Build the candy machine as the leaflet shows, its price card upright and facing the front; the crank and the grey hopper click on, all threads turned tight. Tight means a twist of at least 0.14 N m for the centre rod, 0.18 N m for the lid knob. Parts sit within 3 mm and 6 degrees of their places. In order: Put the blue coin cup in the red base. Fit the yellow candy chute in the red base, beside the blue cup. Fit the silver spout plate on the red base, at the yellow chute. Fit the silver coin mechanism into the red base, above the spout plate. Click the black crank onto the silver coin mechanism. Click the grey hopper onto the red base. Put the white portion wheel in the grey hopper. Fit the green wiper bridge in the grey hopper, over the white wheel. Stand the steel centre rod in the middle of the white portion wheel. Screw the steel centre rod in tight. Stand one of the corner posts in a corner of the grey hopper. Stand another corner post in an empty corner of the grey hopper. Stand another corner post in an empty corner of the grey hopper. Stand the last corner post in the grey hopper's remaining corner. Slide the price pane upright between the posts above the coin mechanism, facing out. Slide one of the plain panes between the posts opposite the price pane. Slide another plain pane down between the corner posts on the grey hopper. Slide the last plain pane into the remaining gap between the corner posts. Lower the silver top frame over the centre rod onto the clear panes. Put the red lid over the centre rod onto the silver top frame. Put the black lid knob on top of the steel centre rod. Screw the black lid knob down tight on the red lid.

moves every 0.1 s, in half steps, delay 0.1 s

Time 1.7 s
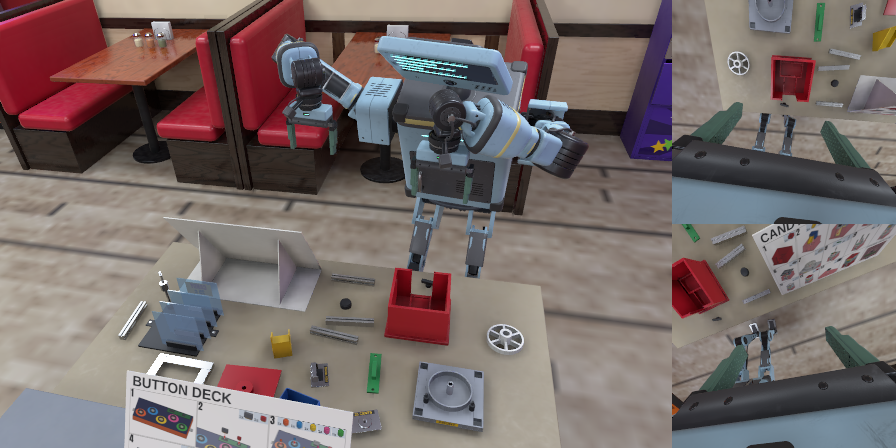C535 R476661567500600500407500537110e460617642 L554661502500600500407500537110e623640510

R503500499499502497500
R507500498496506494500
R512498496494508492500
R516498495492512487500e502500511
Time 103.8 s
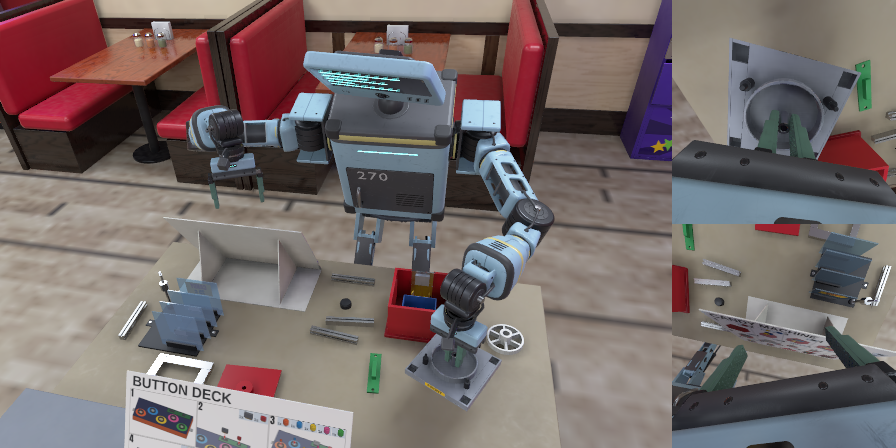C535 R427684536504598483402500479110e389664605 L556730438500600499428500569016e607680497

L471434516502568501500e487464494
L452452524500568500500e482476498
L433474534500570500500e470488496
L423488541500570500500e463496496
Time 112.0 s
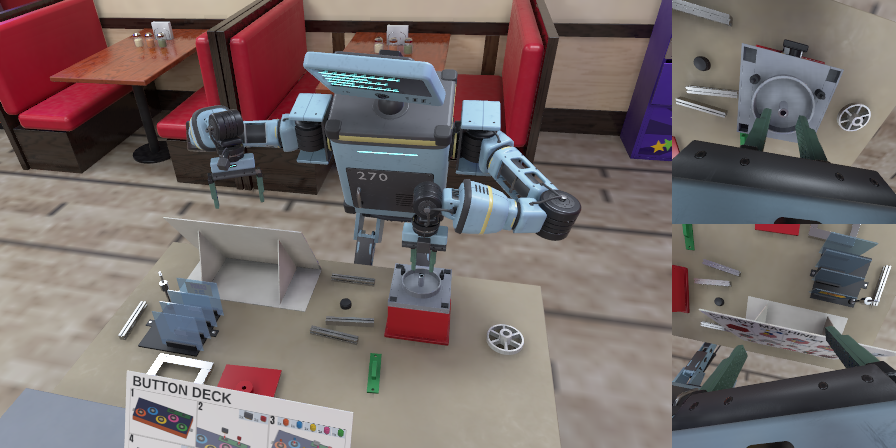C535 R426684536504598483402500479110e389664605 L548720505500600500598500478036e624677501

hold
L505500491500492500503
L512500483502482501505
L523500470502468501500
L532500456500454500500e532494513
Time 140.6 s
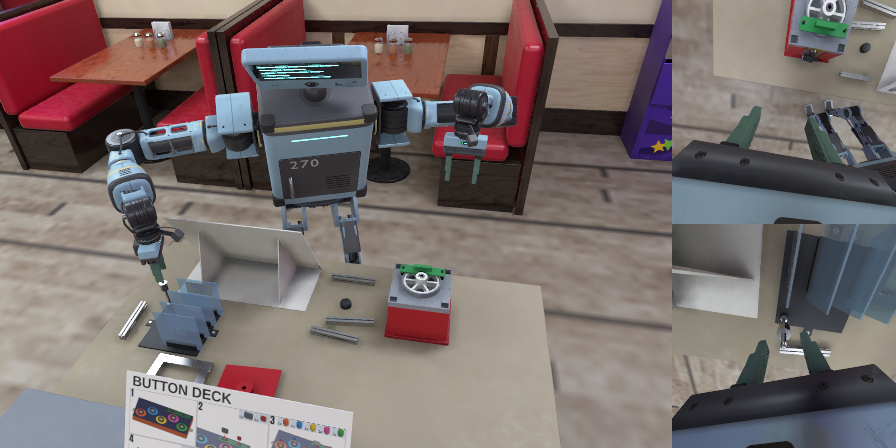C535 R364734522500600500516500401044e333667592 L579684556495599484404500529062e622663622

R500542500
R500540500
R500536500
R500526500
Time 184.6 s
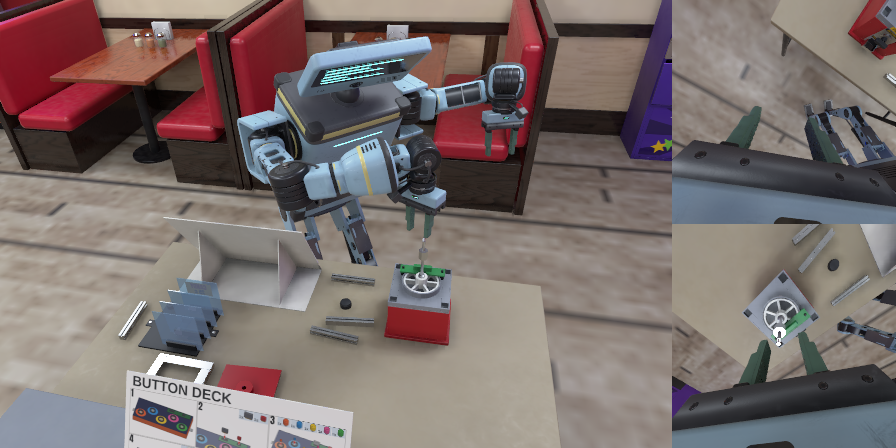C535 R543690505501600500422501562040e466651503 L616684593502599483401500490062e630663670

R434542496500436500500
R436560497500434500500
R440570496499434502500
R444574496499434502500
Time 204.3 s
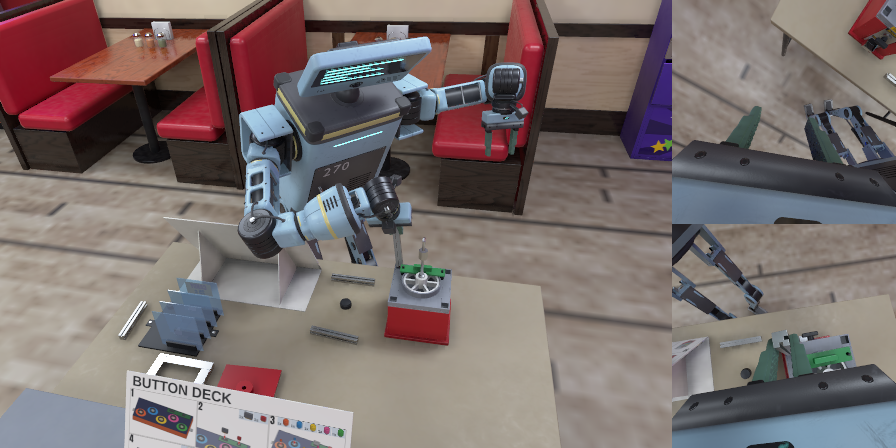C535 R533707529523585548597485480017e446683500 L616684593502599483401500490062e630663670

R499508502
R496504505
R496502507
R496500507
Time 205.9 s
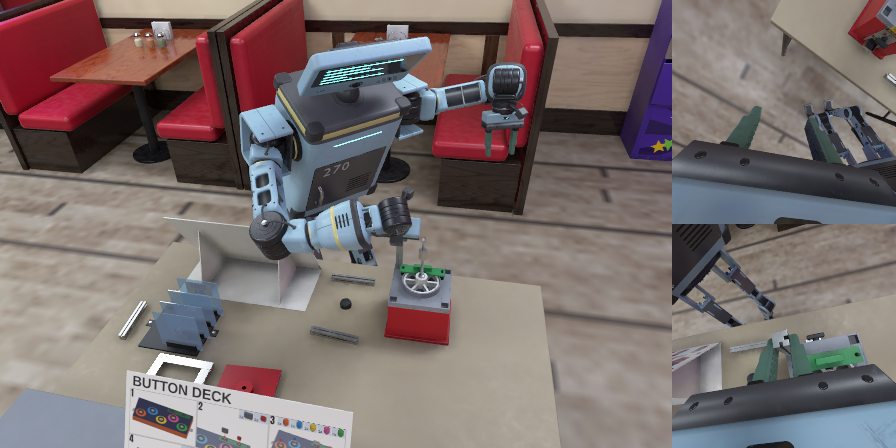C535 R535710526514577562598500479017e452685501 L616684593502599483401500490062e630663670

R501506498
R501506498
hold
hold
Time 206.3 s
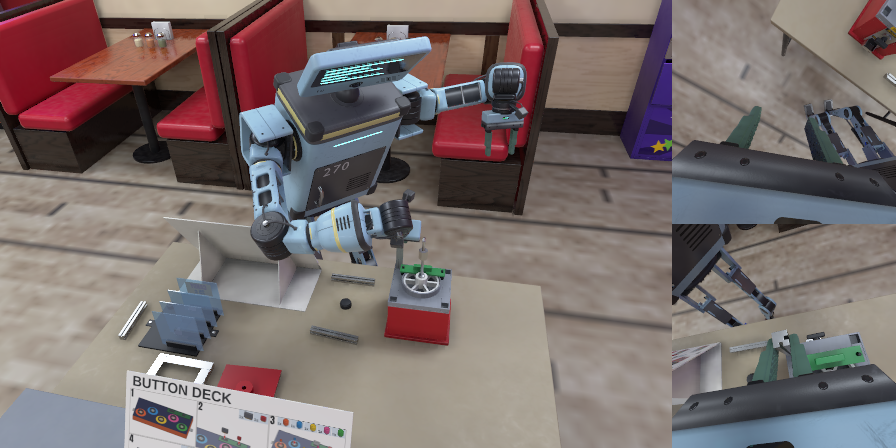C535 R535711526513577562598500479017e453686501 L616684593502599483401500490062e630663670

R500504500498500499518
hold
hold
hold
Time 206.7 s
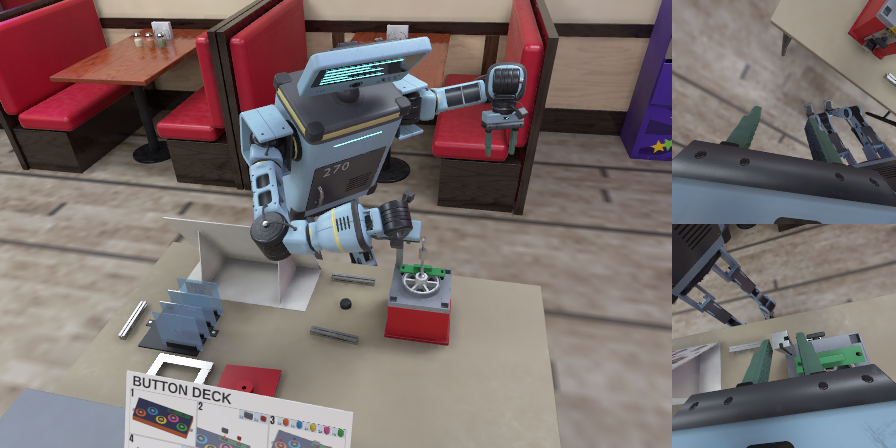C535 R535711526513577562598500479035e453686501 L616684593502599483401500490062e630663670

R499494496
R497488490
R496476482
R494466473
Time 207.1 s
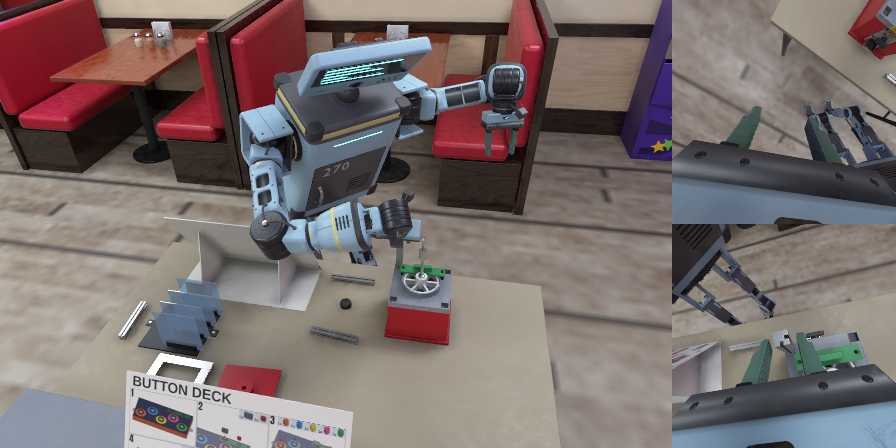C535 R535710524513577562598500479035e453685501 L616684593502599483401500490062e630663670

R494464473e500472494
R497474478
R496484486
hold
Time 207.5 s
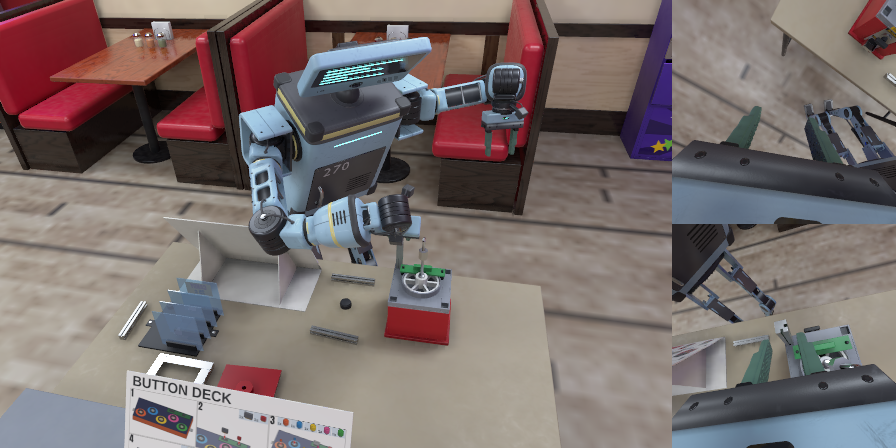C535 R534703519513577562598500479035e453681500 L616684593502599483401500490062e630663670

R500498500
hold
hold
R493510496498506506500
R484520490496514511503
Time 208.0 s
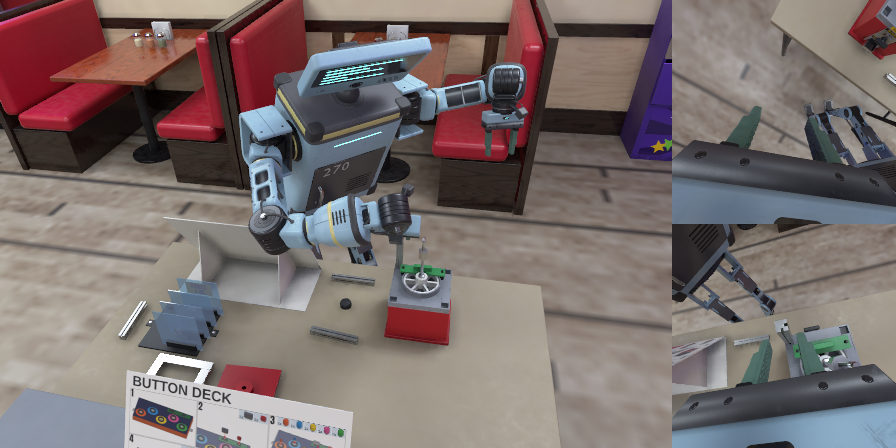C535 R533703519513578561597501478035e453680500 L616684593502599483401500490062e630663670

R472536482494524519500
R460550476488536528500
R449562470485544533500
R442570465481552536500
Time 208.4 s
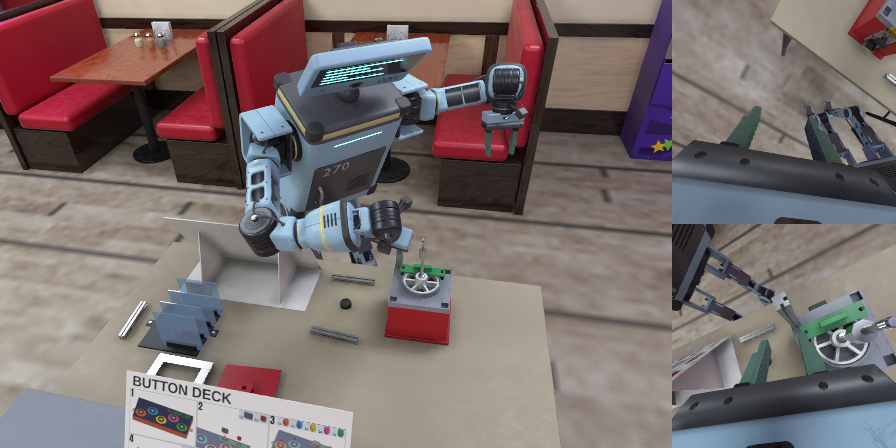C535 R527711515512584554590514458038e447681500 L616684593502599483401500490062e630663670

R438576464481556536500
R439576462480558533503e440500503
R439574462480558529500
R439572462480560527500
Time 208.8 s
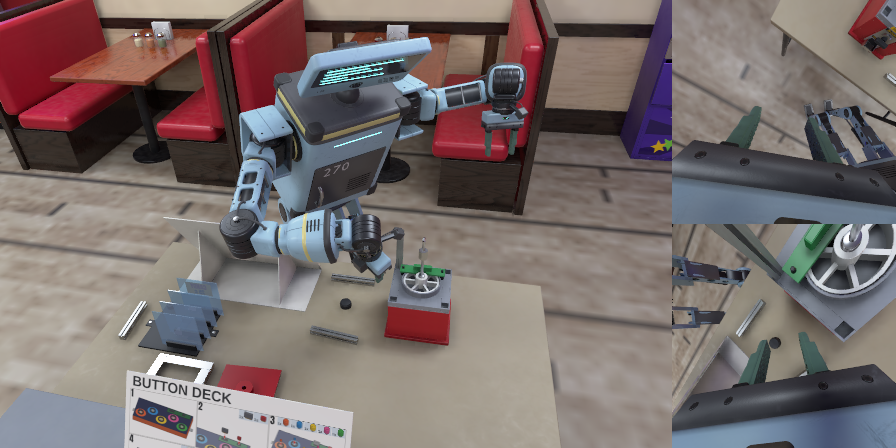C535 R514728507509593537559525423041e434682500 L616684593502599483401500490062e630663670

R439574462479560525500
R439574462478562522500
R439572462477562518500
R438572464478562516500
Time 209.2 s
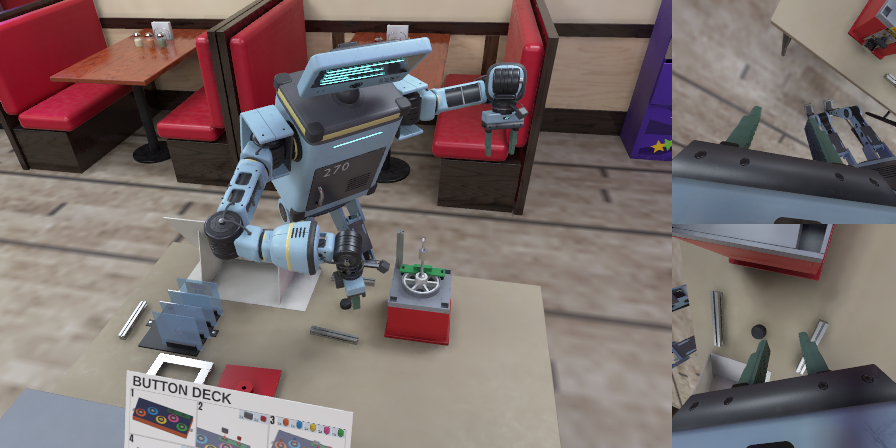C535 R500744499505598518515517403041e423684502 L616684593502599483401500490062e630663670

R446564467479556512500
R455554472482548509500e471506511
R467538480485534506500
R479524488490522503500
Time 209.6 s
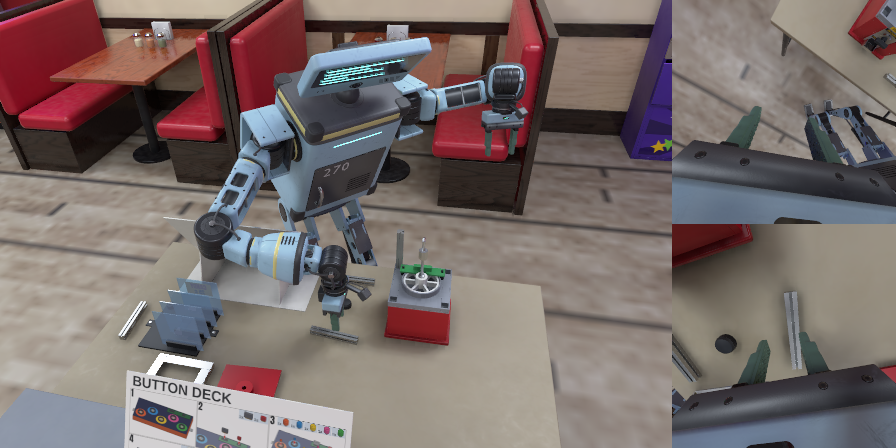C535 R489757492501600503475503403041e415687505 L616684593502599483401500490062e630663670

R489512494496512501500
hold
hold
hold
R501506498
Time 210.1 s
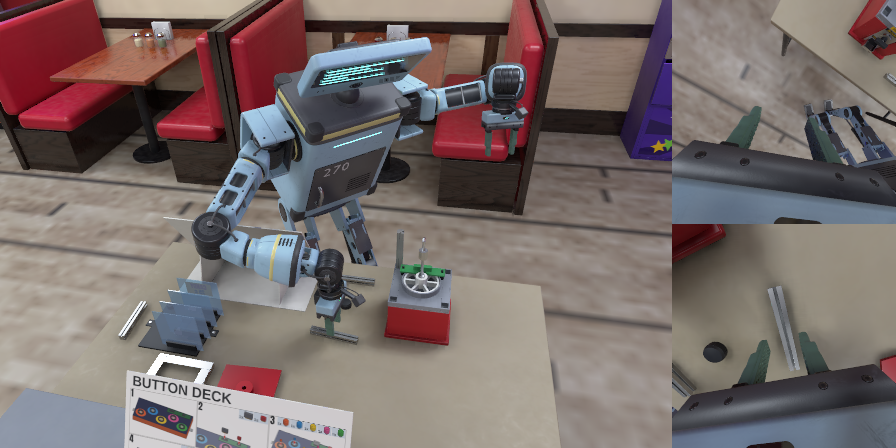C535 R487759491500600500468500405041e413688506 L616684593502599483401500490062e630663670

R501516496
R499528496
R499534496
R501528498
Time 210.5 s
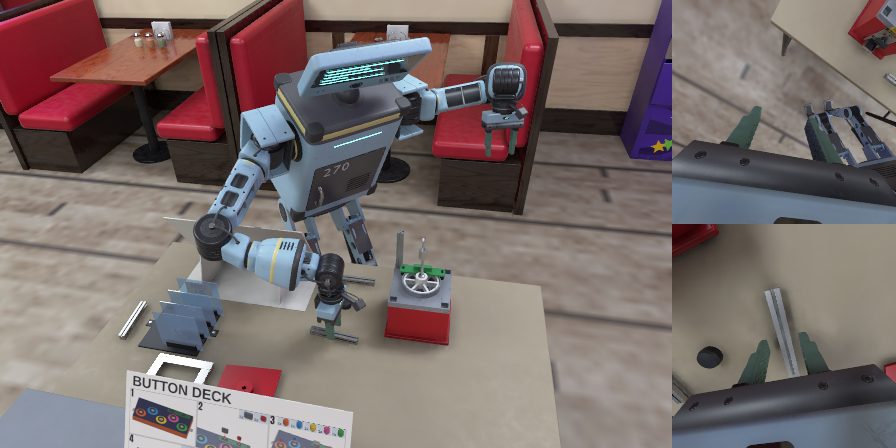C535 R487763490500600500468500405041e413689506 L616684593502599483401500490062e630663670

R501518498
hold
R500504500
R500500500500498500460
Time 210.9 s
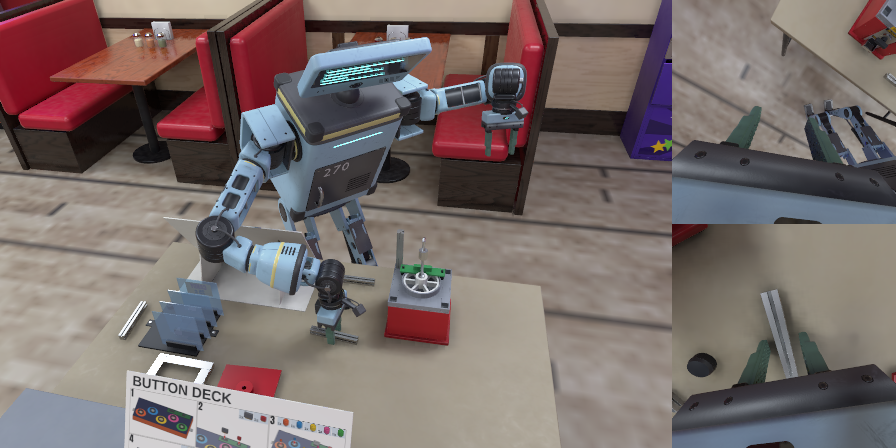C535 R487766490500600500468500405041e414691507 L616684593502599483401500490062e630663670

R500500500500500500460
R500500500500500500461
hold
hold
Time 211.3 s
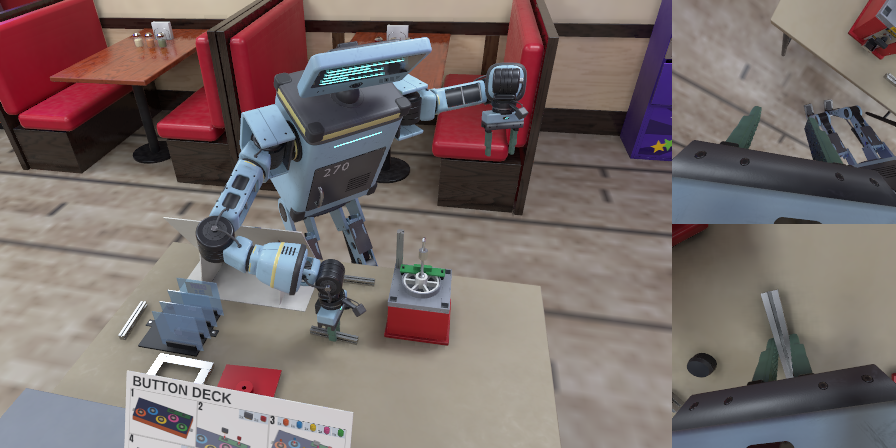C535 R487766490500600500468500405017e414691507 L616684593502599483401500490062e630663670

hold
R500498500
R500494500
R500486500
R500474500
R500466500
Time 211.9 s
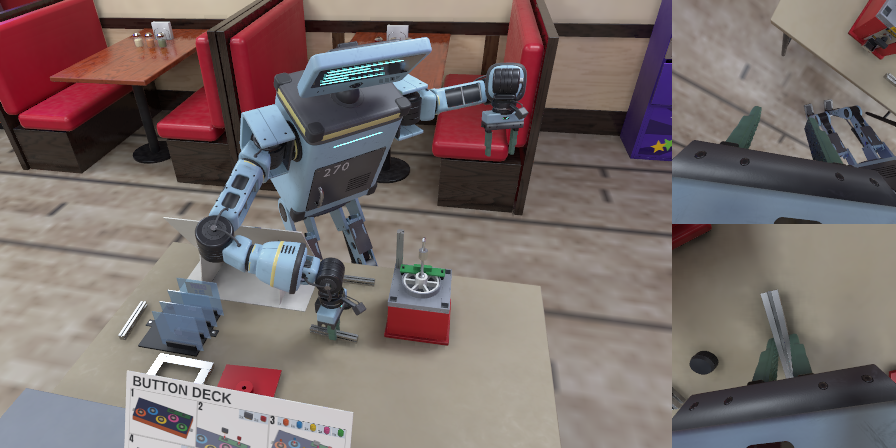C535 R487765490500600500469500405017e414691507 L616684593502599483401500490062e630663670

R500470500
R500480500
R500490500
hold
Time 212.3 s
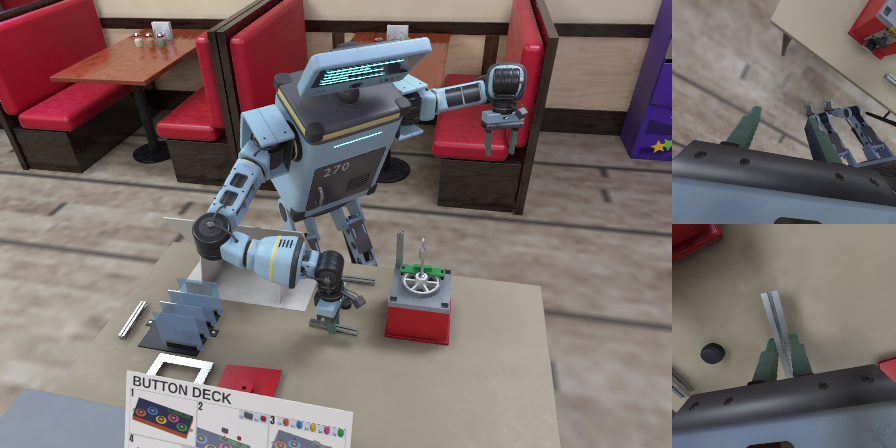C535 R487759490500600500469500405017e413688506 L616684593502599483401500490062e630663670

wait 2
R508500494
R519500487
R533500477
R545500467e551500486
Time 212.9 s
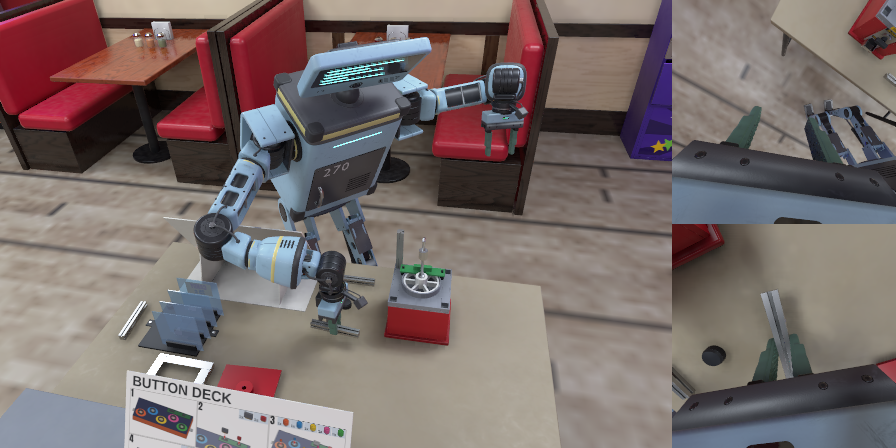C535 R489759489500600500468500405017e415689506 L616684593502599483401500490062e630663670

R558500459499500502500e567500483
R564498454
R560500459499500502500
R553498463
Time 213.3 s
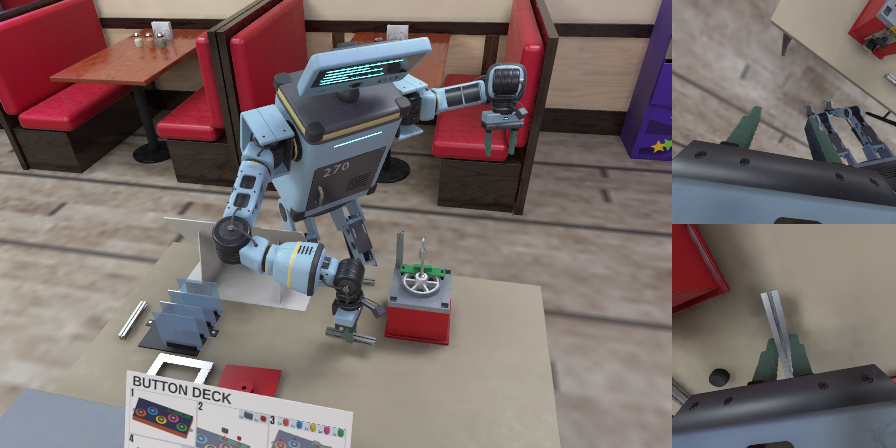C535 R501759480499600500469500405017e428689503 L616684593502599483401500490062e630663670

R536500474499500502500
R523498482
R511498491
hold
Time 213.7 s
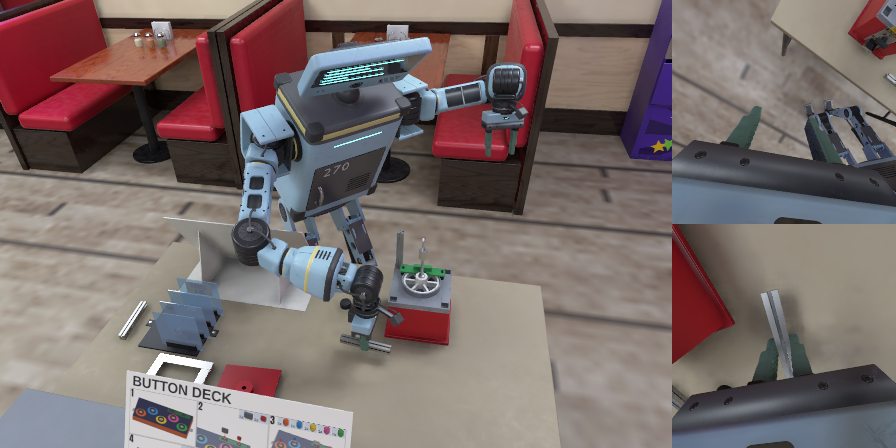C535 R509759474498600500469500405017e439690502 L616684593502599483401500490062e630663670

hold
R500506500
R500514500
R500520500
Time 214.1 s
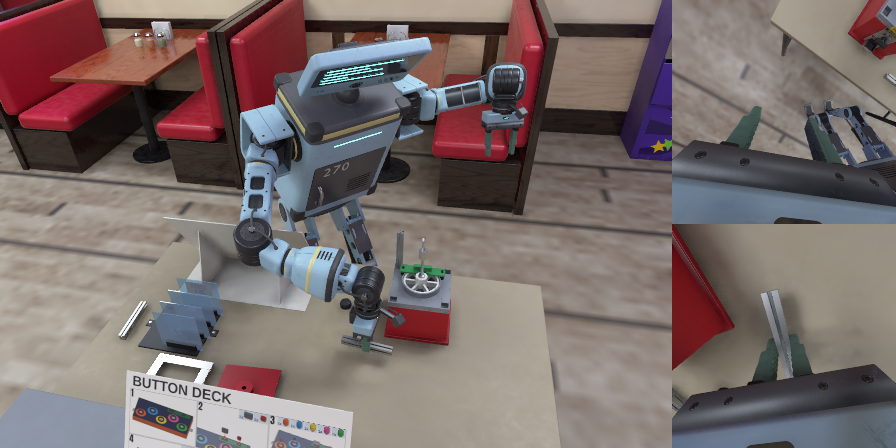C535 R510760474498600500469499405017e440690502 L616684593502599483401500490062e630663670

R500524500
R499524502
R499520502
R500514500
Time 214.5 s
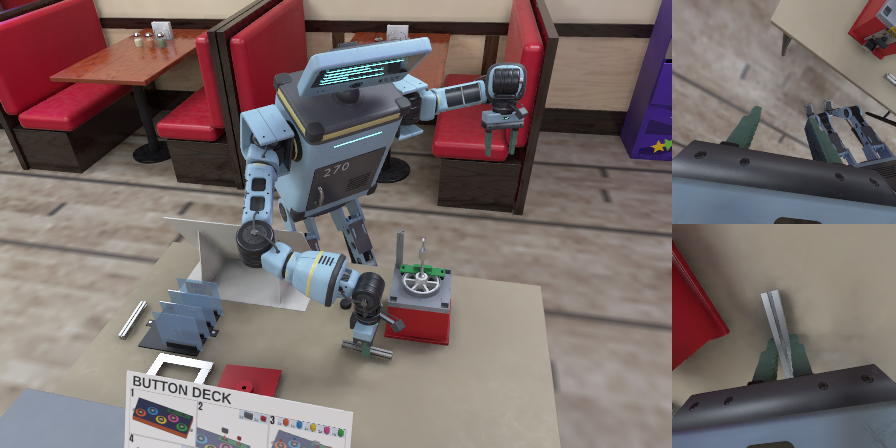C535 R510765474498600500469499405017e441693502 L616684593502599483401500490062e630663670

R501510498
R500506500
R498506499
hold
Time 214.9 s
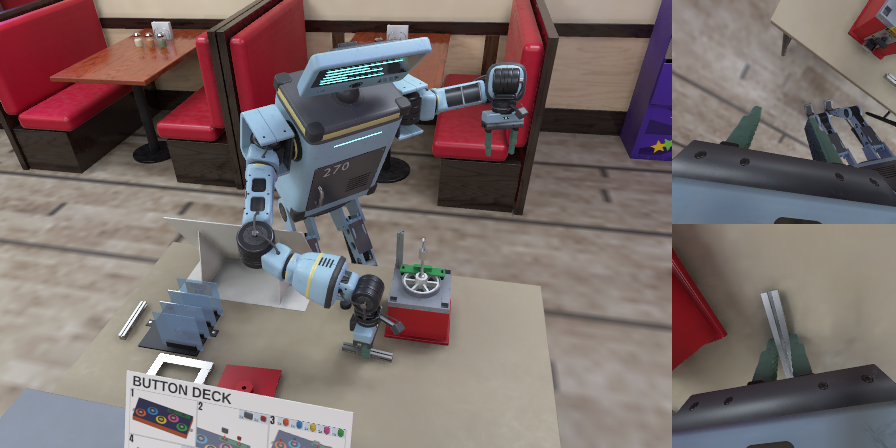C535 R510766474499600500469499405017e441694503 L616684593502599483401500490062e630663670

hold
R497506501501500503518
hold
R500502500
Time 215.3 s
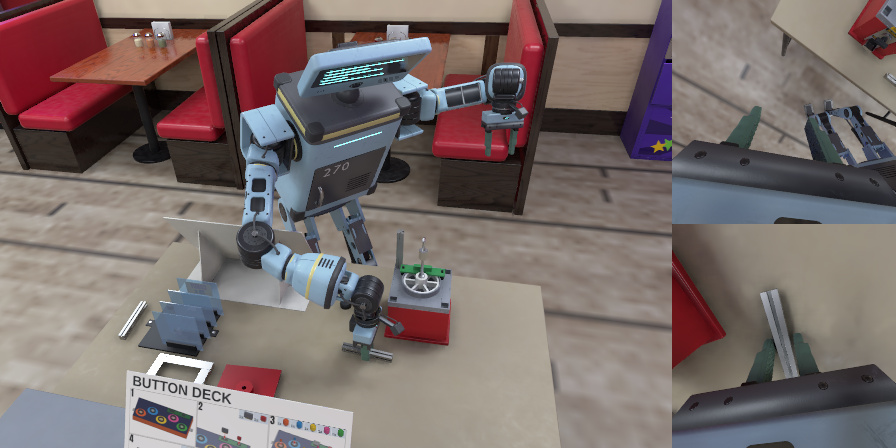C535 R509767474499600500469500405034e440694503 L616684593502599483401500490062e630663670

hold
hold
R500494500
R500486500
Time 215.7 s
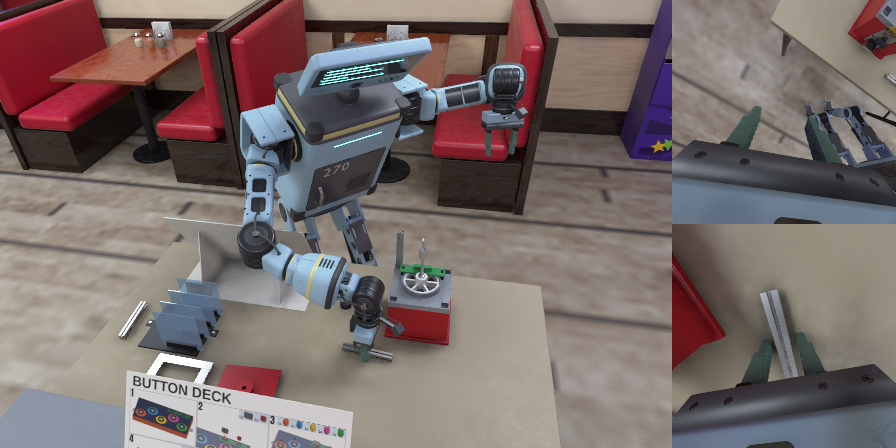C535 R509767474498600500469500405035e441694503 L616684593502599483401500490062e630663670

R500474500
R500466500e494478494
R500460500
R500462500
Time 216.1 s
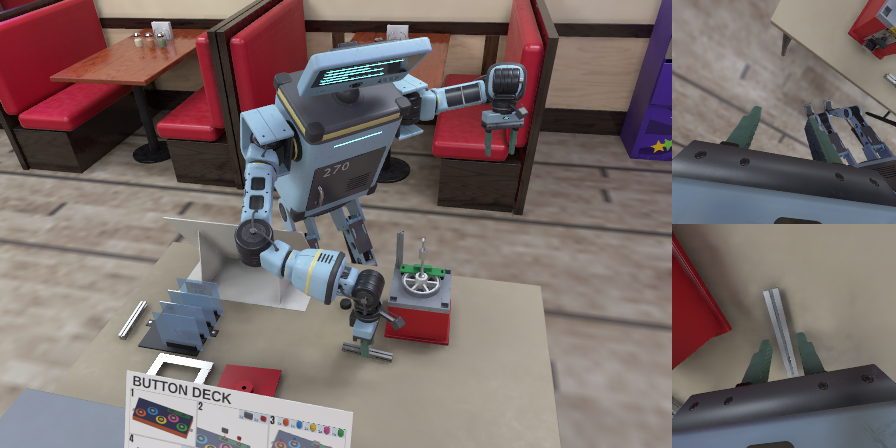C535 R510761474498600500469499405035e440691502 L616684593502599483401500490062e630663670

R502472501
R500482500
R500492500
hold
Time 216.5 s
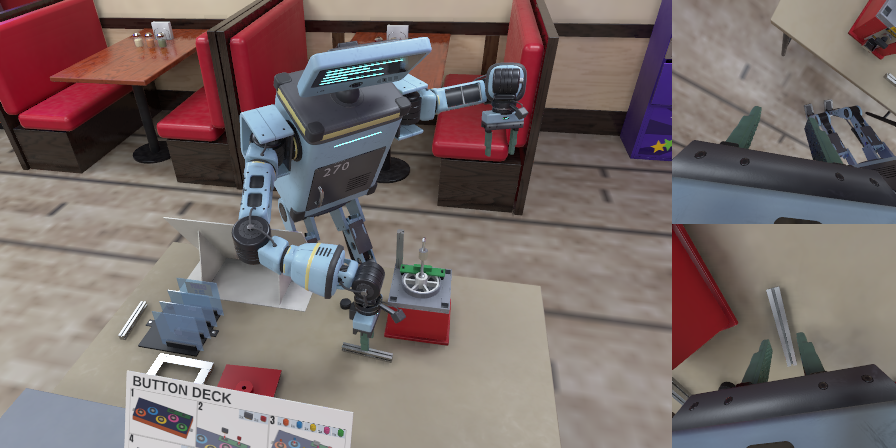C535 R510756474498600500469499405035e439688501 L616684593502599483401500490062e630663670

hold
R494490504500502500500 L497504497499494504497
R485478507499504497500 L494508494498484512500
R471460511497504497500 L491514490497472520495
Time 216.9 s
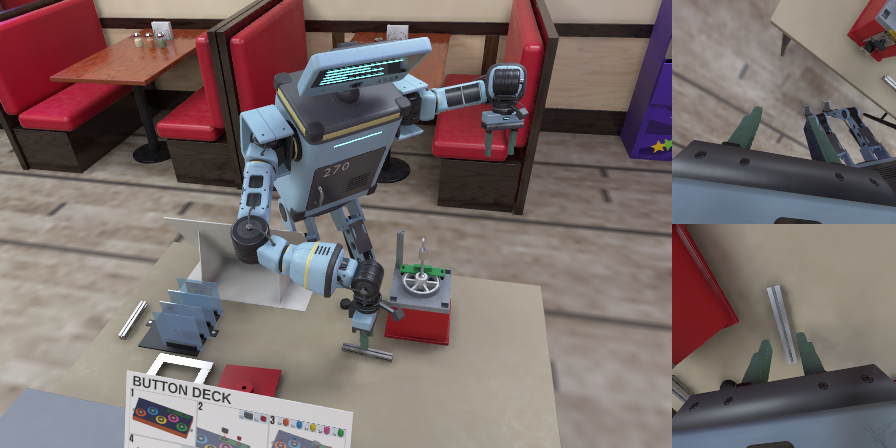C535 R509754474498600500468499405035e438688501 L616684592500598482401498487059e630663670

R458446517499506497500 L486518487497460528493
R448430522498508495500 L481524481498450537500
R442422527498508495500 L478528478500444544496
R440418528498508495500e422460512 L479528476502444545500
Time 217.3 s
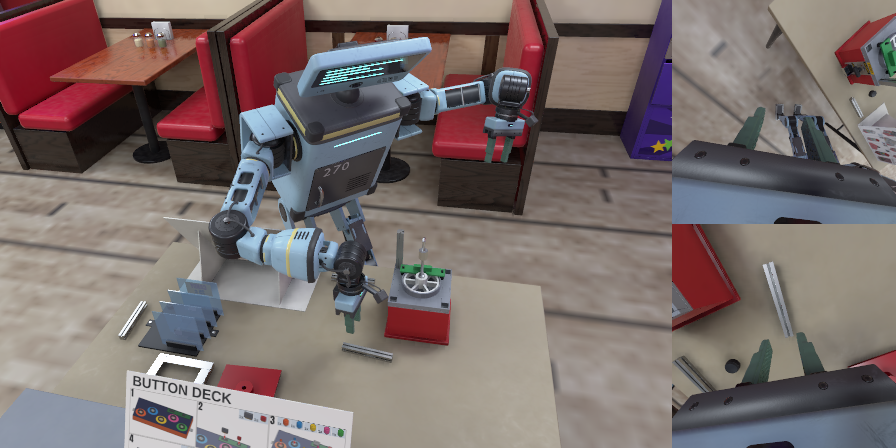C535 R499741478502600498463498407035e426683501 L612689589483596478413475457048e629664672

R437418529498510495500e425458517 L478526478505444546497
R437418529498510495500e427462522 L478526478511444548500
R438418527499510496500e430464525 L481526476513446549497
R438418527499508496500 L481526476517448550500
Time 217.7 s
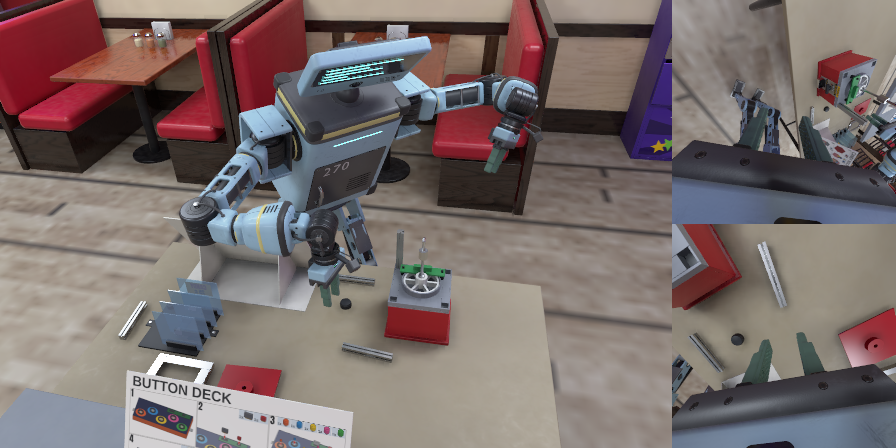C535 R486723485506600495457498410035e409675505 L607695584461588472452454425042e629665674

R438418527499508496500 L480524478521450551500
R438418527498510493500 L480526478524454553500
R440418528498510493500 L480526478527456551500
R438418527499508496500 L480524478529458552500
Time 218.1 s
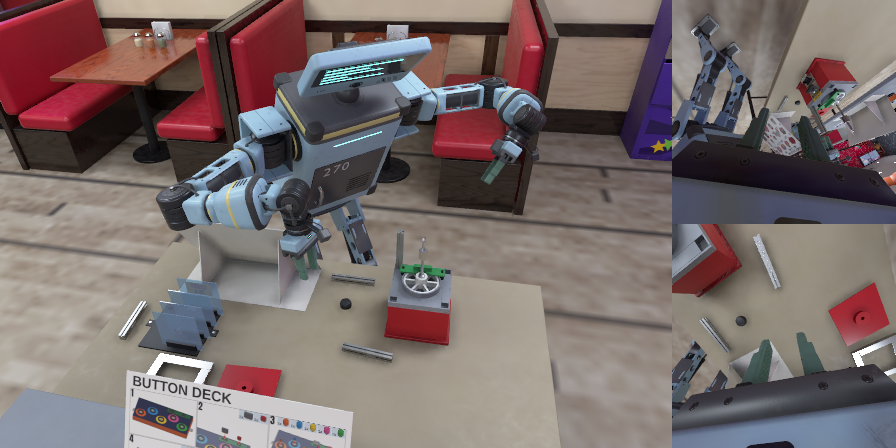C535 R473706491510599492450498413035e395668512 L603700579440573467500459409042e629668673

R440418528499508496500 L481524476531462553500
R445426524499508496500 L484522480530468548500
R455438521499508496500 L486518485526474541500
R468456514 L489512488520482528500
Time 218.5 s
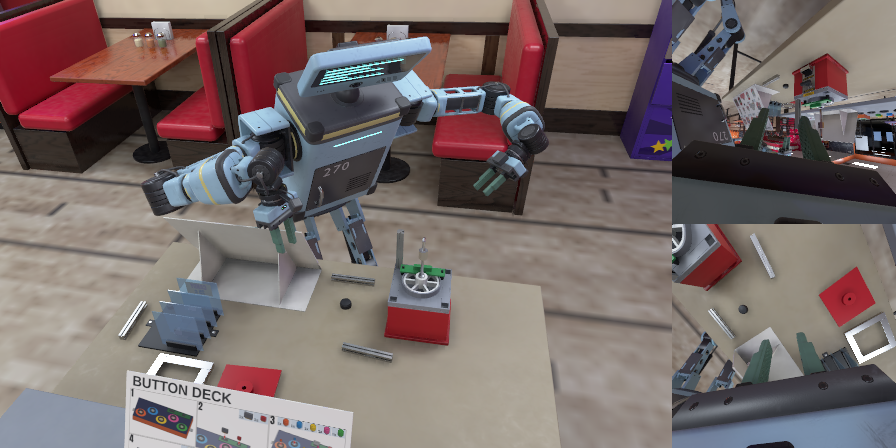C535 R460689496513599490445499416035e384663521 L599705574426556464535487407042e630671671

R478470509501502498500 L494508492513490519500
R490486505 L498504495506494508500
hold
R500500500 L500500500500500500500
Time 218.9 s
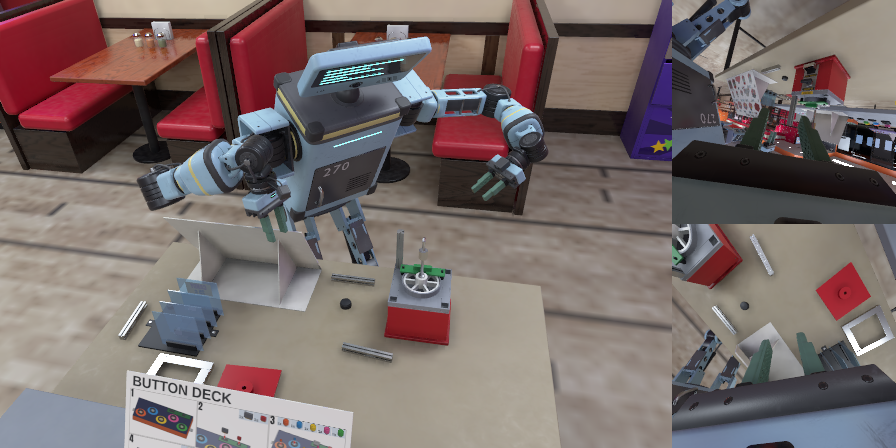C535 R456684498515598490444500417035e381662524 L598707573422550463543500410042e630673669

hold
B500500499
B502502494
B506506484
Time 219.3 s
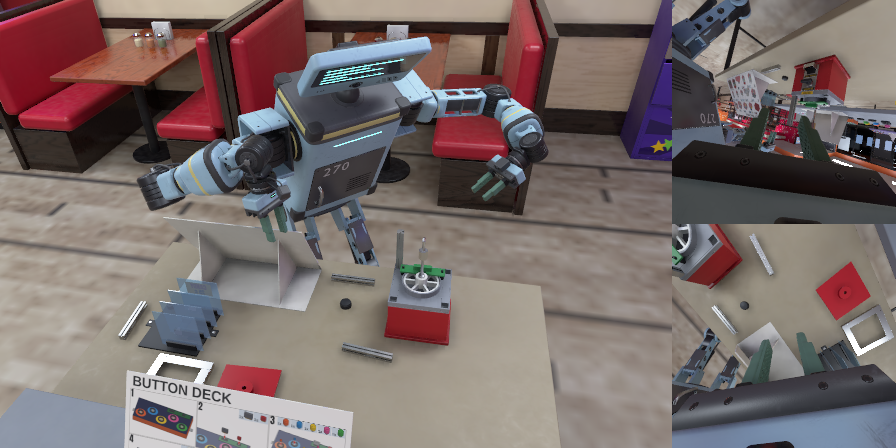C535 R456684498514598490444500417035e381662524 L598707572422550463543500410042e630673669

B510510472
B514515461
B518518451
B522521442
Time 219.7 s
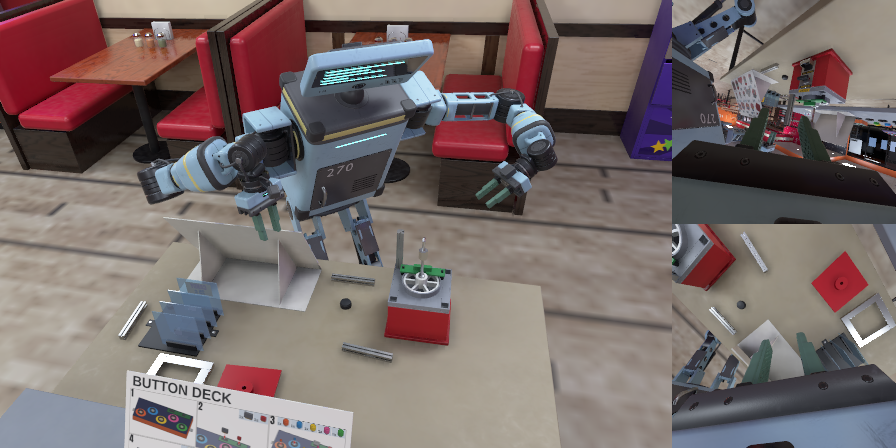C535 R451684500514598489436500423035e379662531 L599706561419550470534500406042e638673657

B525523435
B527525429
B528527424
B529528421
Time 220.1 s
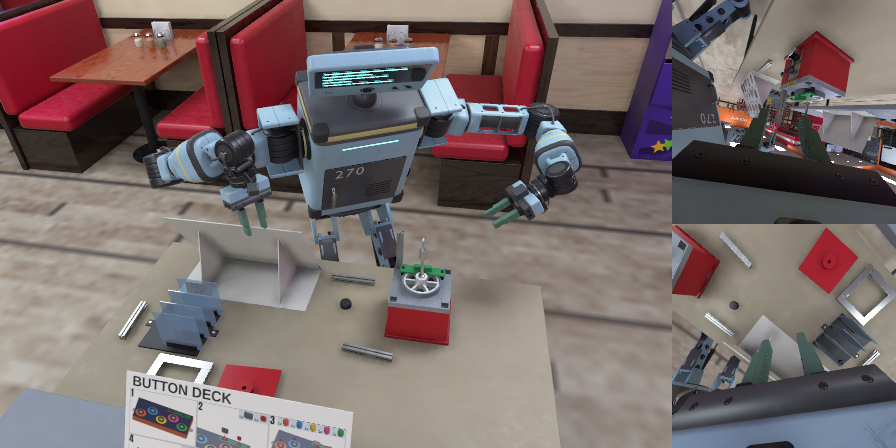C535 R441684505511598486422500437035e376662549 L598707535414550487515500401042e655673624

B530528421
L500500500 B530527422
B528526425
B526525429
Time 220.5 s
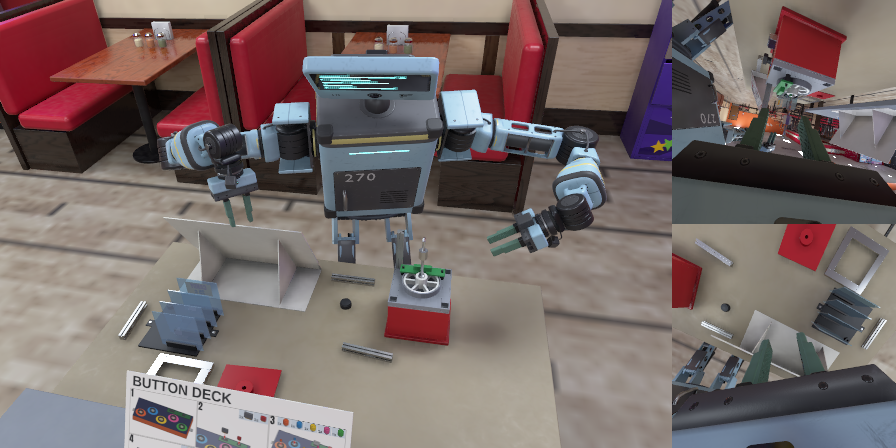C535 R430684514508598484410500457035e378662572 L590707506414550508491500400042e666673579

B524523436
B521520443
B518517452
B514514462
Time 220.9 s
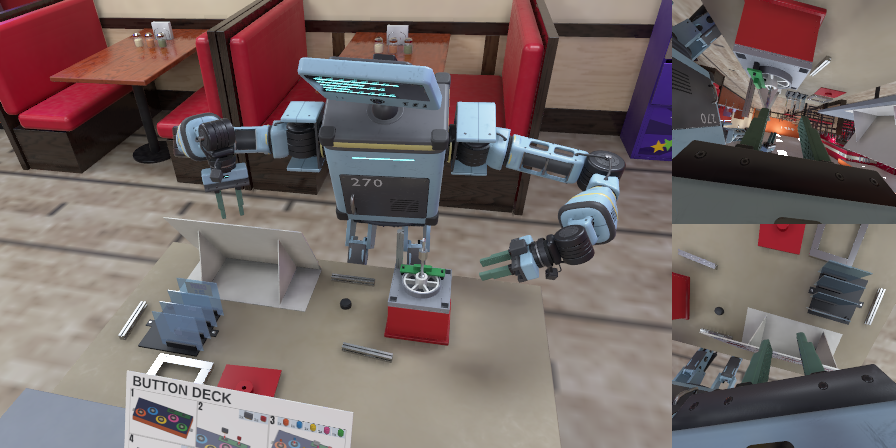C535 R423684523504598483403500475035e383662591 L579707485417550524472500404042e667673540

B509510473
B505506484
hold
hold
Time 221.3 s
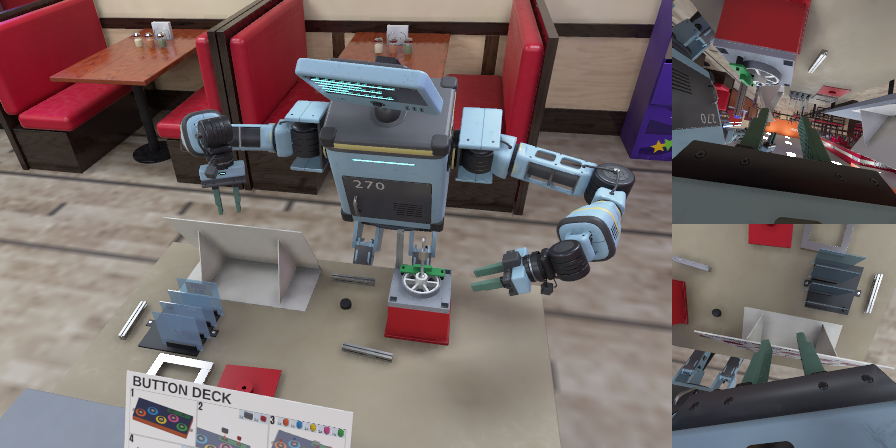C535 R421684526503598483402500482035e387662598 L574707478419550530466500406042e665673523

hold
hold
hold
L489500496
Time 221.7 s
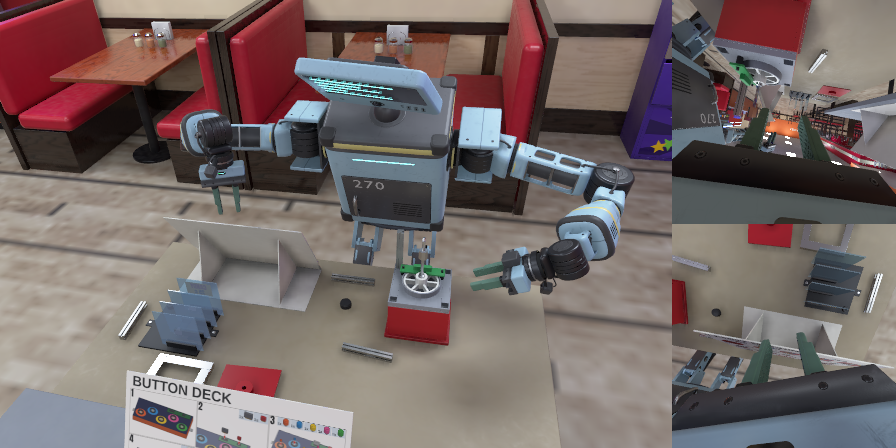C535 R421684527503598483402500482035e387662598 L574707478419550529466500406042e665673523

L475502494
L457508490
L444516485
L432530481
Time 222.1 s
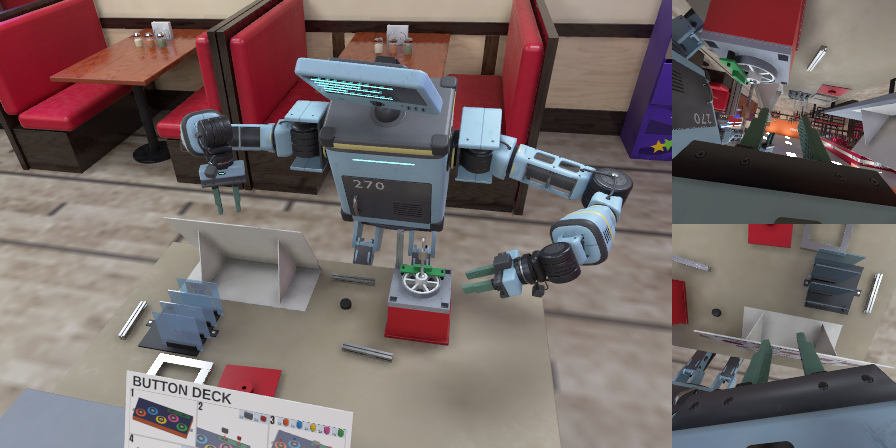C535 R421684527503598483402500482035e387662598 L567708476419550530466500406042e663675520

L429546480500498500500
L430560482
L434568484
L438572483
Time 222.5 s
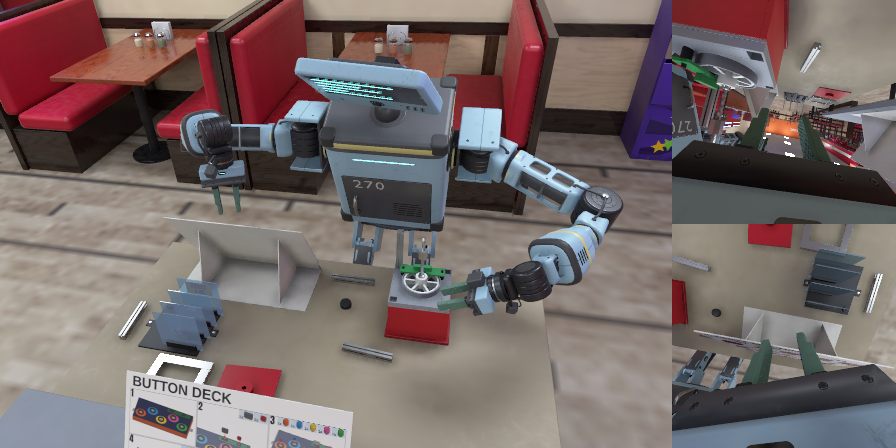C535 R421684526503598483402500482035e387662598 L552718472418550529466500406042e654682510

L440576484e452536467
L444580485
L449582487498498499500
L455586489
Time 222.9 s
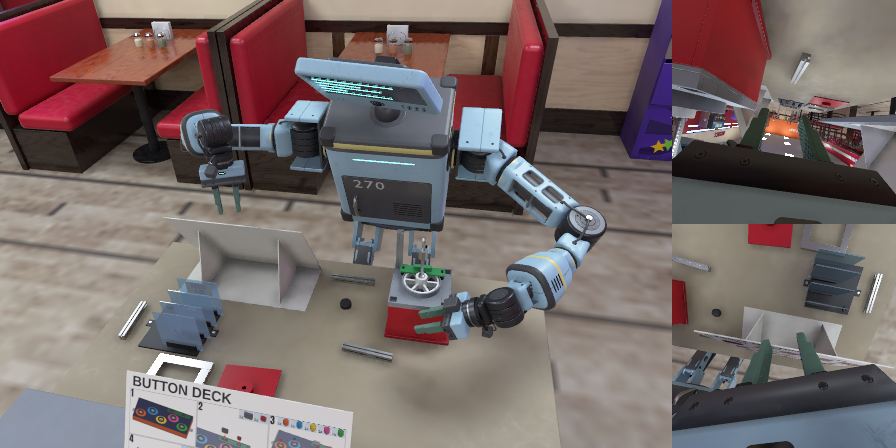C535 R421684526503598483402500482035e387662598 L539735469418550529466500406042e643691503

L460586488
L465580490500498500500
L471568492
L479548495
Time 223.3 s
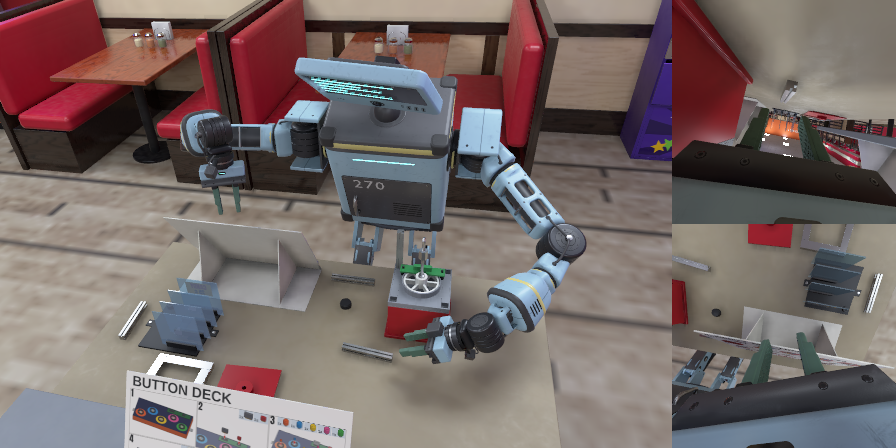C535 R421684526503598483402500482035e387662598 L531753467418550528467500405042e632701500

L486530497e481510494
L494514498
L499504497
hold
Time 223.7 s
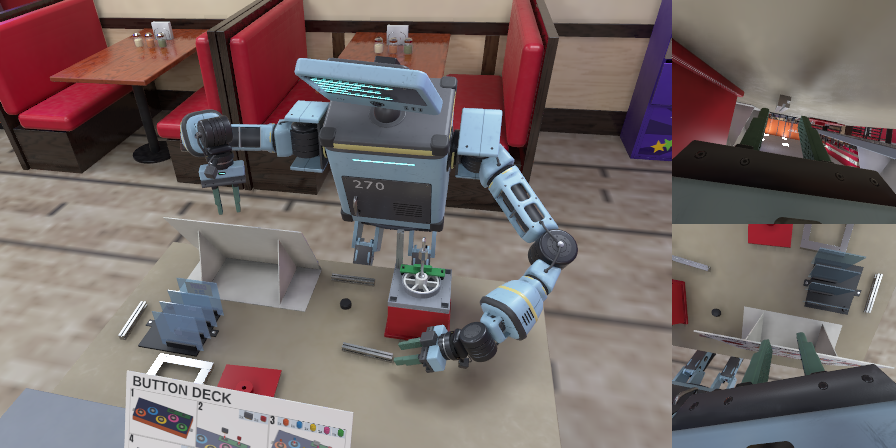C535 R421684526503598483402500482035e387662598 L528758466418550528468500405042e628705499

L500500500
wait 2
L492504504
L485510507
L475516512
L468520514
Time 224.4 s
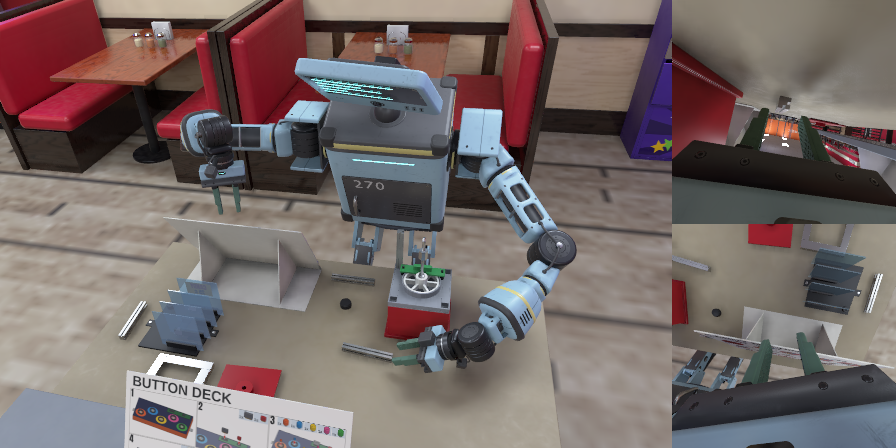C535 R421684526503598483402500482035e387662598 L527759467418550528468500405042e627706499

L466520514502500501500
L469518511
L478514507
L485510506
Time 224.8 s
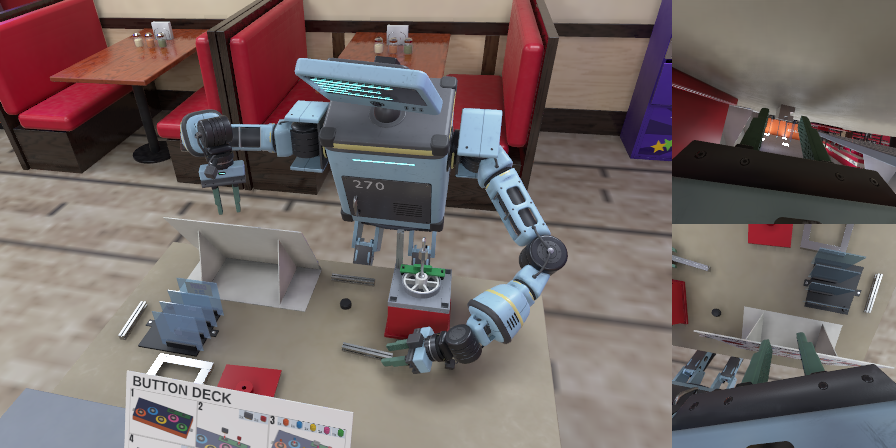C535 R421684526503598483402500482035e387662598 L520763470418549529468501405042e622709499

hold
L497500501
L499500502501500498460
L500500500500500500460
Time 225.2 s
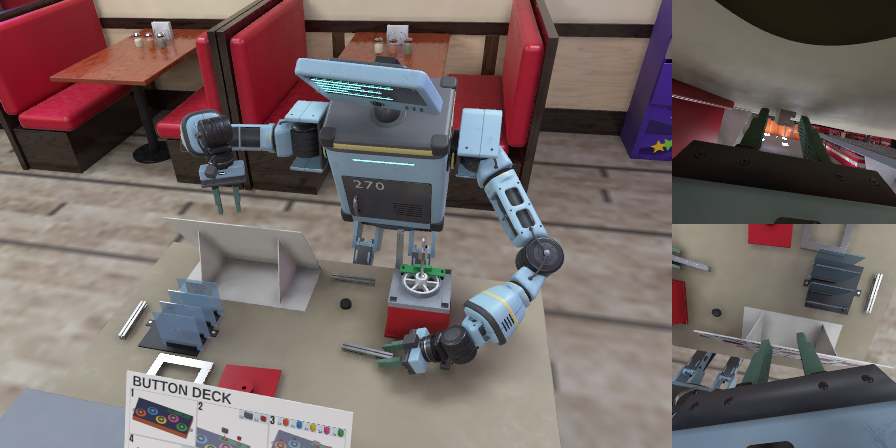C535 R421684526503598483402500482035e387662598 L518765470418549528468501405042e620710499

L500500500500500500461
hold
hold
hold
